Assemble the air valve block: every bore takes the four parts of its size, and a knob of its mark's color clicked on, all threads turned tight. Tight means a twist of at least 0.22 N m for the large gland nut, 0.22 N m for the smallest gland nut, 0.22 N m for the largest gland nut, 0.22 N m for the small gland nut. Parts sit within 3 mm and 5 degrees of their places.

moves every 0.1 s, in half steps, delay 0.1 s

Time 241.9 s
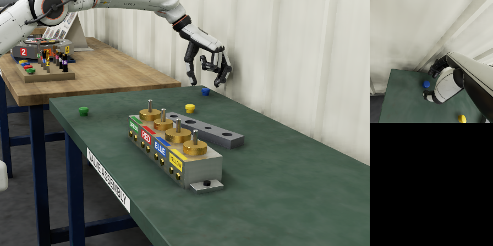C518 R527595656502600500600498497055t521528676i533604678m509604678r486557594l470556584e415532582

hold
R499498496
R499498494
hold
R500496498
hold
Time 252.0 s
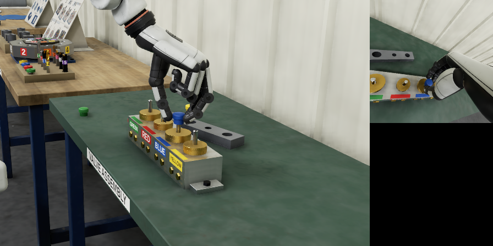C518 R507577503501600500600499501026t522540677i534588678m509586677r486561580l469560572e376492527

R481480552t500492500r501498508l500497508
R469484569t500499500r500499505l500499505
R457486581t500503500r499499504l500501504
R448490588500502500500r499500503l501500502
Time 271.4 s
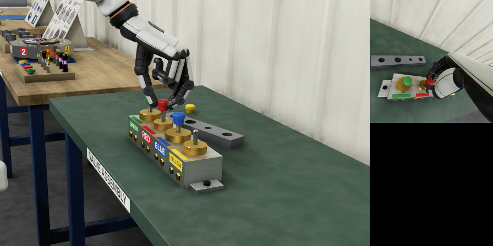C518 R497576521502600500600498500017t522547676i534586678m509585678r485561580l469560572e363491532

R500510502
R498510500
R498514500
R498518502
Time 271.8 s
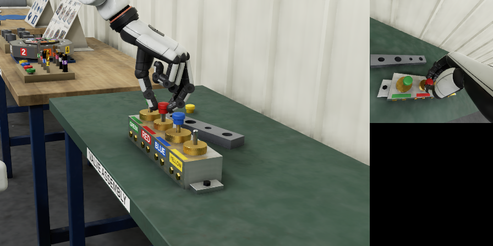C518 R497577521502600500600498500017t522547677i534586678m509585678r485561580l469560572e363490532

R498522502
R498524502
Rt502522493i498491497m499490496
R500500502
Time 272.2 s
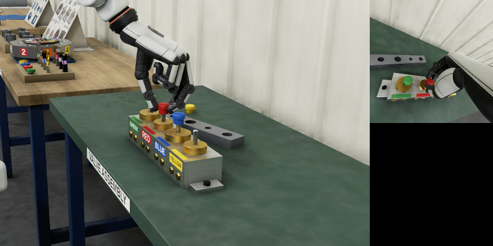C518 R497578521503600500600497500017t522547677i534585677m509585677r485561580l469560572e363490532

hold
R500502500500500500500
hold
hold
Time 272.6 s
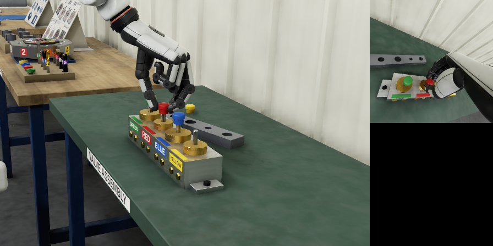C518 R497578521502600500600498500017t522547677i534586678m509585678r485561580l469560572e363491532

hold
R496502501500500502500t501512497i499495499m500494498
R496502501500498502500t500501500i500499500m500499500
Rt500499500i500501500m500501500
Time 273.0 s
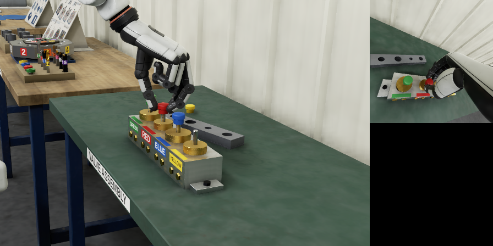C518 R497578521502600500600498501019t522546677i534587678m509586678r485561580l469560572e363491532

R498502502t500499500i500501500m500501500
R498496502t500498500i500502500m500502500
R499490504t500498500i500503500m500503500
R502476514t500492500i500509500m500509500r500498503l500499502
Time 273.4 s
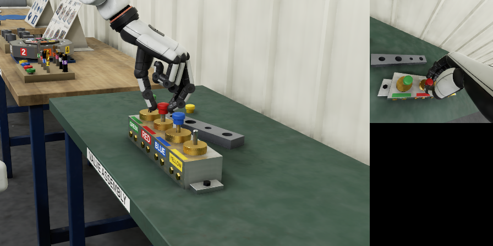C518 R497576522501600500600499501025t522543677i534590678m509589678r485561580l469560572e363491532

R504464529t500491500i500510500m500512500r500499505l501497507
R509462554i500506500m500508500r500499505l501498505
R516470577r500498509l501498508
R520484595t500499500
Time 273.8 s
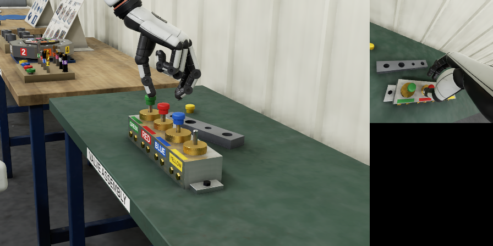C518 R499570532501600500600499501042t522535677i534598678m509599678r486558587l469557579e363491532

R521494606r500499506l501499505
R522502610i499500500r500500503
R522510610
R520516607
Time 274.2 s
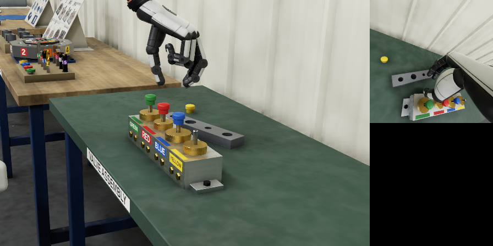C518 R504571559501600499600499501043t522535677i533598678m509599678r486557593l470556584e369491534

R520522607
R521526606502498498500
R521532606
R519536601
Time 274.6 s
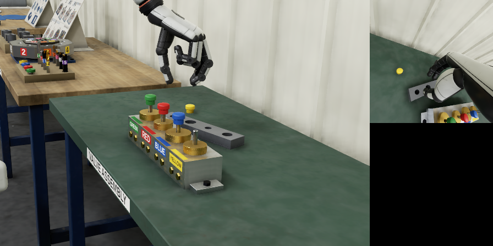C518 R508576579501600500600499502043t522535677i533598678m509599678r486557593l470556584e379493540

R520542597
R517548587
R515550572
R509548552
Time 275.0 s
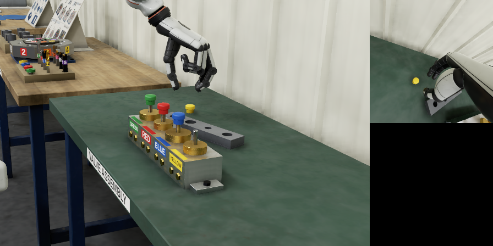C518 R512587600501600500600499502043t522535677i533598678m509599678r486557593l470556584e389497548

R506544533
R502532516
R501522506
R498512500
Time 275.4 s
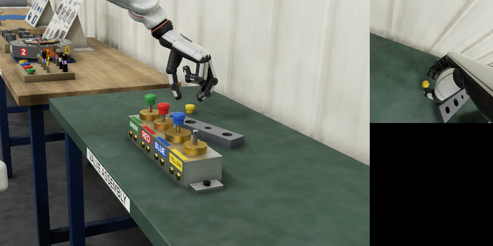C518 R513594604501600500600499502043t522535677i533598678m509599678r486557593l470556584e392499551

hold
R498498498500500500500
R500498498
hold
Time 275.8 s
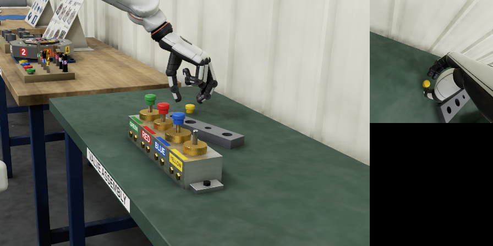C518 R513595604501600500600499502043t522535677i533598678m509599678r486557593l470556584e393499551

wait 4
R499496496
hold
hold
hold
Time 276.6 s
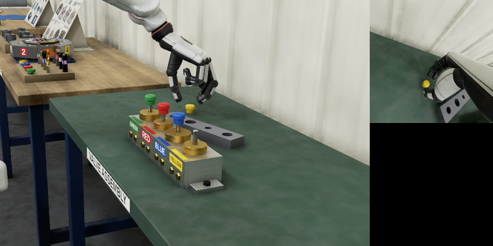C518 R513594604501600500600499502043t522535677i533598678m509599678r486557593l470556584e393499551

R498516500t500506500i500495500m500495500
R498534498
R498534498t500506500i500495500m500495500
R498518498500498498500t500505500i500495500m500495500
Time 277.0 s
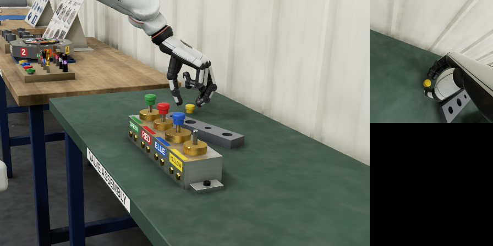C518 R513599604501600500600499502033t522540677i533594678m509594678r486557593l470556584e394500551

R498508498t499505500i500495500m500495500
Rt499505500i500495500m500495500
Rt500505500i500495500m500495500
Rt500500499i501500500m500495500
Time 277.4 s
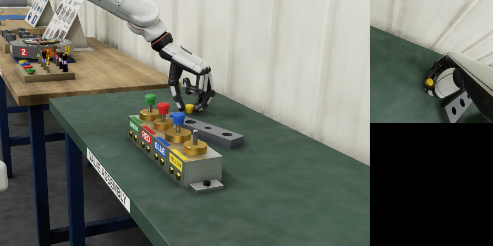C518 R513601603502600500600498503022t521545677i533588678m509588678r486557593l470556584e394500551

Rt500502499i500499499m500499499
Rt501511497i499495498m500497498r500500499l500500499
Rt502519495i499492498m500494497r500500496l501500496
Ri499492498r500500496l501501496
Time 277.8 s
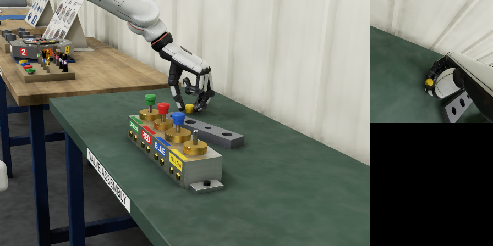C518 R513601603502600500600498503020t521546677i534587678m509587678r486557593l470556584e394500551

Rm499493497r500500496l501501496
Ri498491497r500500496l501501496
Rr500501496
Rr500501496l500501497
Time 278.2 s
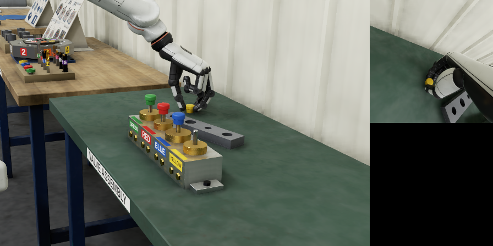C518 R513601603502600500600498503018t521547676i534587678m508586677r486557586l470557577e394500551

Rr500501496l500501497
hold
Rt501518494i498490497m500493497r500501497l500501497
R499494496
